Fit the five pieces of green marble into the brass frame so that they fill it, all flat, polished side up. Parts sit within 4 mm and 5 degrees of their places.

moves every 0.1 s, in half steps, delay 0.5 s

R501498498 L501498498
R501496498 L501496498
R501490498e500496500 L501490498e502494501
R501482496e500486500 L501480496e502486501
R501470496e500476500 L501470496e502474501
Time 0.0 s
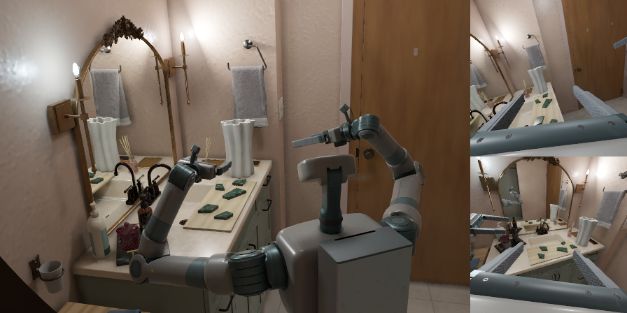C521 R556643650425533557563509577128e657682641 L469655641531517593594511467128e413719565

R501460496e500466500 L501458496e502464501
R501450496e499456502 L501450496e500454500
R501440498e497446501 L501438498e501444503
R501430498e495438503 L501430498e501436504
R501426498e495436503 L501428498e501432504
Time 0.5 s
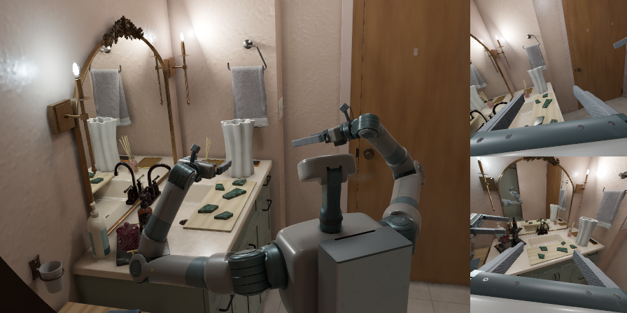C521 R556642650425533557563510577128e657681641 L469654641531517593594511467128e413718566

R501432496e497438501 L501432496e501438503
R501434496e497440501 L501436496e501440503
R501440496e500446500 L501440496e502446501
R501440498e500446500 L501440498e502446501
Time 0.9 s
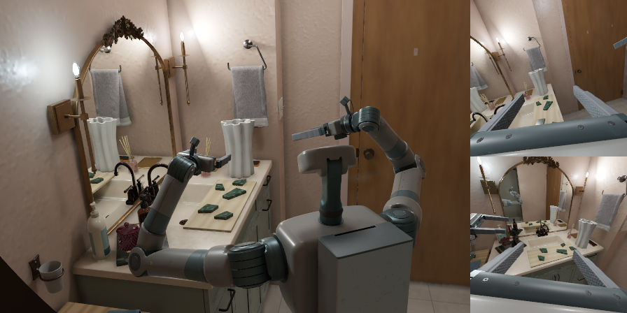C521 R556634650425533557563510577128e657671641 L469646641531517593594511467128e413708566

R501440498e499446502 L501440498e502444501
R501438498e499444502 L501438498e502442501
R501436496e497442501 L501436496e500442500
R501438496e499444502 L501438496e500444500
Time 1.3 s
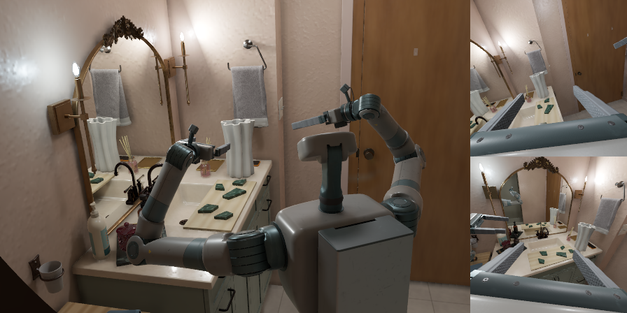C521 R556625650425533557563510577128e656663641 L469636641531517593594511467128e413700566

R501438496e497444501 L501438496e502444501
R501440498e500446500 L501440498e502446501
R501438498e499444502 L501438498e502444501
R501438498e500444500 L501438498e502442501
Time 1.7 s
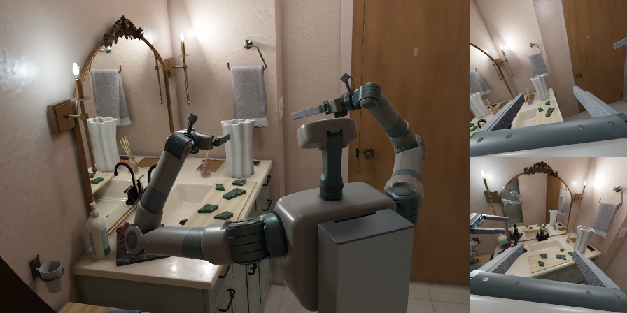C521 R556615650425533557563510577128e657654641 L469627641531517593594511467128e413691566

R501440496e500444500 L501438496e500444500
R501442496e500448500 L501442496e500446500
R501446496e497450501 L501444496e502450501
R501444496e497450501 L501444498e502448501
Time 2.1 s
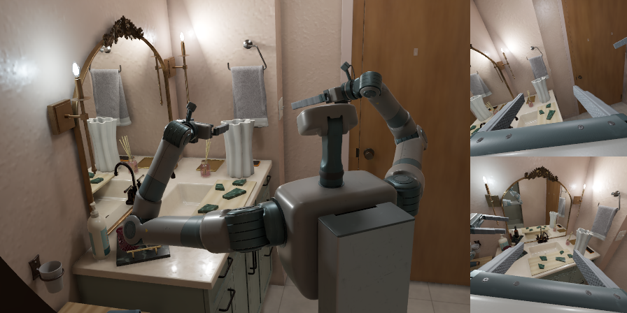C521 R556606650425533557563510577128e656645641 L470618641531517593594511467128e413682566

R501442498e497448501 L501442498e502446501
R501440498e499446502 L501440498e502446501
R501438496e499444502 L501438496e502444501
R499436496e500442500 L501438496e502442501
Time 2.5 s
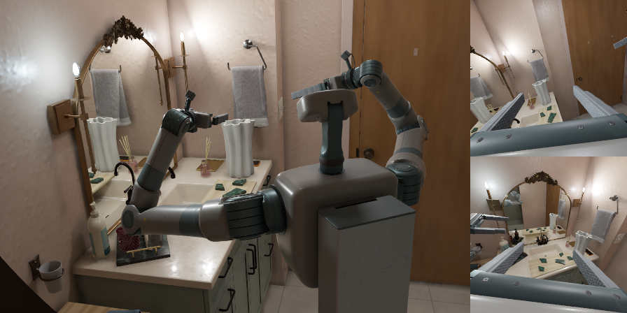C521 R556597650425533557563510577128e657635641 L469608641531517593594511467128e413673566

R501438496e499444502 L501438496e502444501
R501440496e500446500 L501440496e502444501
R501442498e499448502 L501440496e502446501
R501442498e499446502 L501440496e502446501
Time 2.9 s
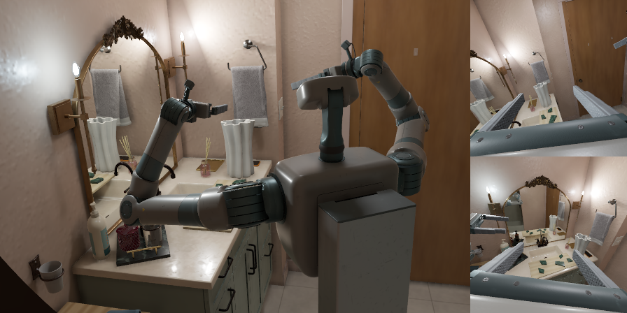C521 R556588650425533557563510577128e656627641 L469600641531517593594511467128e413664566

R501444496e500448500 L501444498e503448499
R501448496e502452501 L501450498e501454496
R501458496e502462501 L501458496e501464496
R501468496e502474501 L501470496e503474499
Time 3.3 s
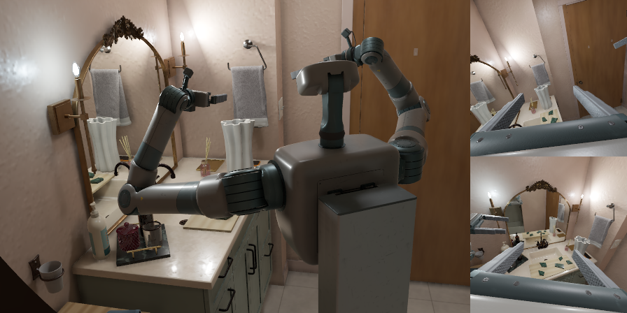C521 R556579650425533557563510577128e657617641 L469590641531517593594511467128e413654566

L501480496e502486501
hold
hold
hold
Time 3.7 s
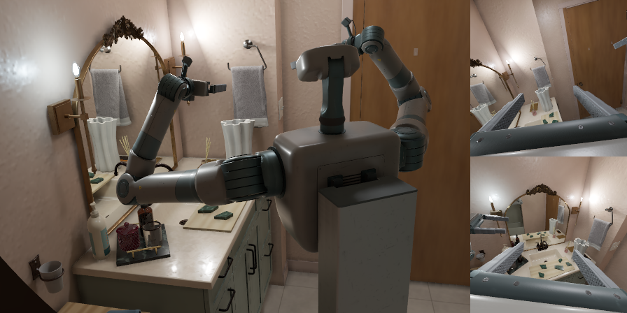C521 R556570650425533557563510577128e657608641 L469582641531517593594511467128e413646566

hold
hold
R499500497
R490510499498498499500
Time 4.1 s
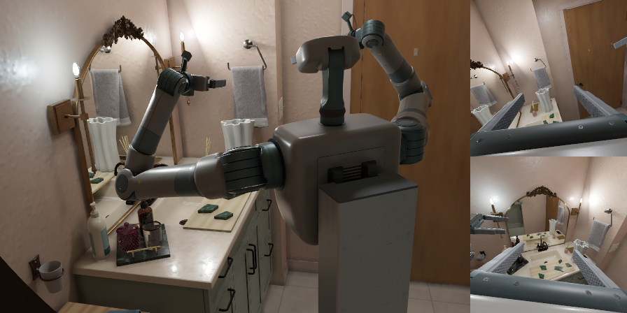C521 R556567650425533557563510577128e657605640 L469578641531517593594511467128e413642565

R472530501493496496500
R452556505488494492500
R430584507481492487500
R410614504476488484500
R392642496473486481500
R377670483467484479500
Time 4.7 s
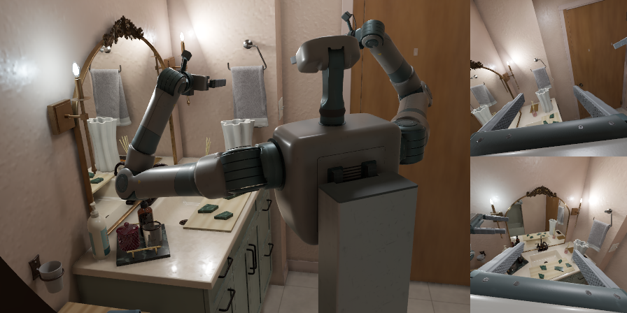C521 R556567650425533557563510577128e657605641 L470578641531517593594511467128e413642565

R367694463464480476500
R360716439463478473500e381610518
R357732415461476470500e369624508
R360742387460474468500e358634496
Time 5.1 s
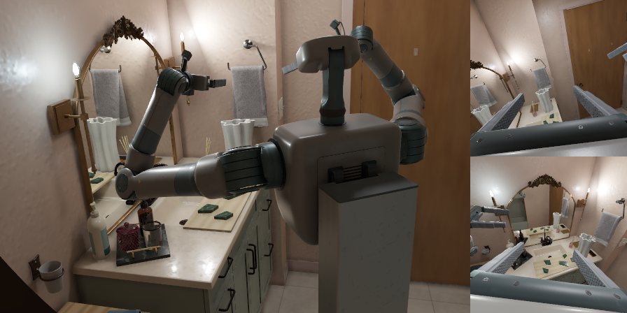C521 R547578651425542551560513579128e650609644 L470578641531517593594511467128e413642565

R368746358460472468500
R378744327460468468500
R393734301462468469500
R408718278463466471500
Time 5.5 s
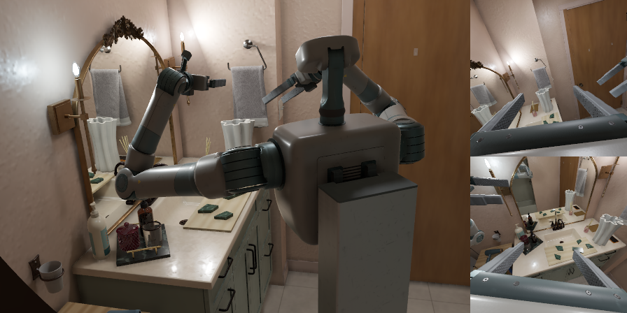C521 R526607648427559534555521581128e635622648 L469578641531517593594511467128e413642565

R424698263467466472500e369634419
R442676254470466475500e377628407
R457650252473466479500e384618399
R472626257475468481500e397602397
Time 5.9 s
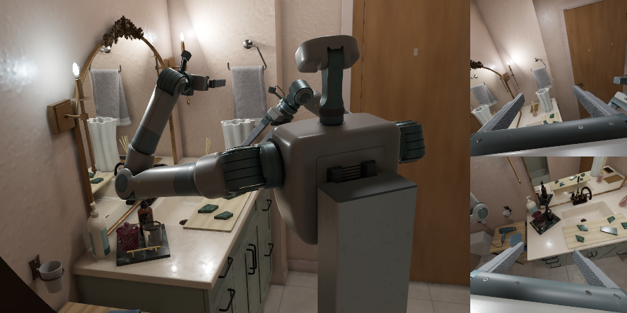C521 R502650625437578505546531583128e607648644 L469578641531517593594511467128e413642565

R483600269478470484500e407588398
R492578287481472487500e419574402
R500558308484474491500e429560409
R504542335488478492500e440548419
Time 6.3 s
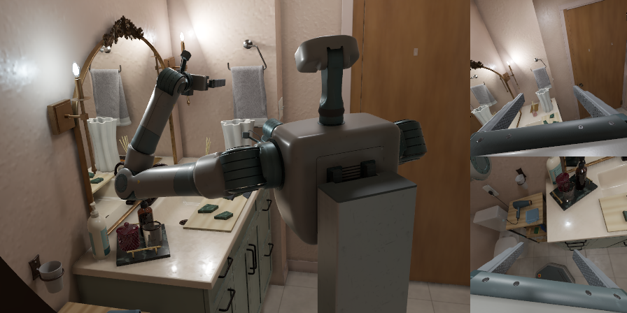C521 R491679594449585483537539584128e592664635 L469578641531517593594511467128e413642565

R507528363489482494500
R508518397493486496500
R507510428494490498500
hold
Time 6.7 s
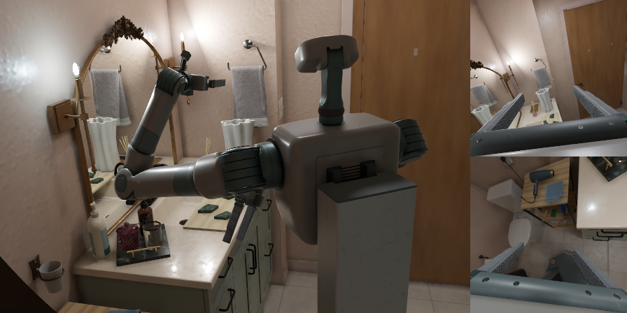C521 R486697557462586465527546584128e576679619 L469578641531517593594511467128e413642566

R504500480
hold
hold
hold
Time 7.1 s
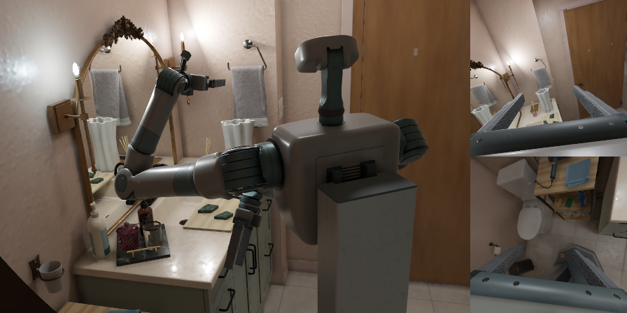C521 R486703534470585456520551584128e567685607 L469578641531517593594511467128e413642566

hold
hold
hold
R504498499
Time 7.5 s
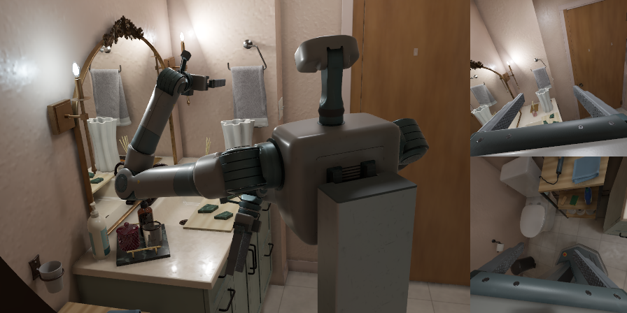C521 R487704529471584454518552584128e566687605 L469578641531517593594511467128e413642566

hold
R505498497
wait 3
R503498499
L504500499
L504506499496498499500e496498494
L506514500492498499500e489492488
L506526500486496498500e483482482
L506538502482494498500e478478476
L502550501476490496500e471470467
L496562501470486494500e466464462
